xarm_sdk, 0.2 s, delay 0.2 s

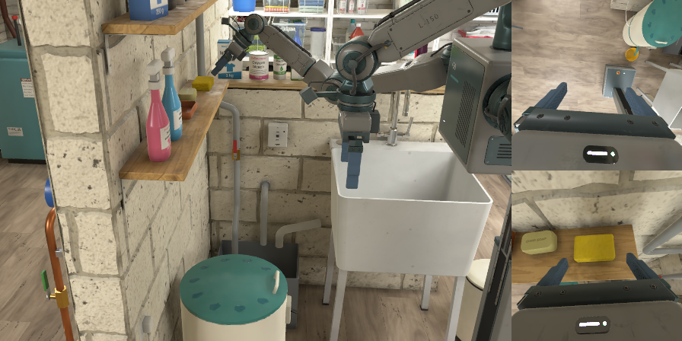R 838 -538 1294, 67 2 -74, 3 -100 0, 110. L 451 378 1330, 0 0 -100, 0 -100 0, 110. Camera 564 1270 1732, 7 -90 -42, -100 -8 1
right.set_servo_cartesian([838.1, -537.9, 1293.8, 179.9, -42.2, 1.6])
right.set_gripper_position(850)
left.set_servo_cartesian([450.8, 378.0, 1330.1, -179.9, 0.0, 0.0])
left.set_gripper_position(850)

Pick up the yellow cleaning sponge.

right.set_servo_cartesian([857.2, -531.9, 1274.2, 179.8, -42.2, 1.6])
left.set_servo_cartesian([451.1, 378.3, 1329.9, -179.9, 0.0, 0.0])
